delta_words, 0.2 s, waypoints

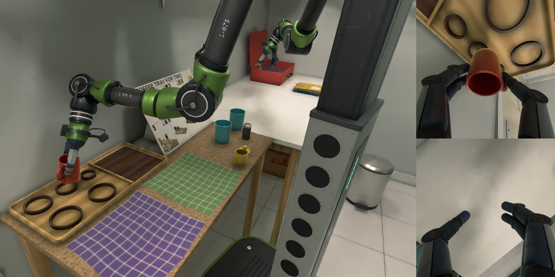R 361 342 1563, 0 96 29, 88 -14 45, 56, tips 0 -37 145, 12 36 147, -12 36 147. L -400 466 660, -38 92 -3, 33 10 -94, 50, tips 0 34 145, 12 -34 147, -12 -34 147. Base. Camera 592, 2 47 88, 100 -5 0

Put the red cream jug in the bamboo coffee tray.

R left 1 up 1 near 1 tipaway 0 close 1t500499500i500500500m500500500 L left 83 down 32 near 62 tipnear 4 cw 17 tipright 11 close 14t500487497i500512498m500511498 B500500500
